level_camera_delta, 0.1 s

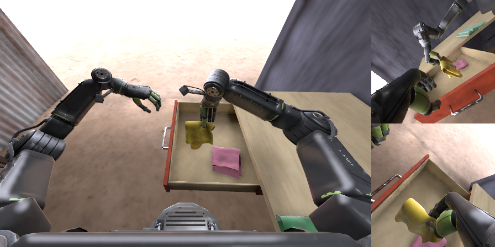R 82 424 376, 0 94 -34, 2 34 94, 4, tips 15 27 124, 21 47 124, 5 47 125, -13 47 121, -28 49 109. L -151 389 427, 38 92 0, -92 38 3, 31, tips 15 -24 124, 21 -70 125, 4 -70 125, -12 -70 121, -28 -72 110. Base. Head 0 49. Camera 1276, 0 75 66, 100 0 0

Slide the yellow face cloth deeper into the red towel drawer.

R489501475495500500496t505537485i498482491m500492495r500500500l500501500 L500500500500500500501t500500500i500500501m500500500r500500500l500500500 B500500500
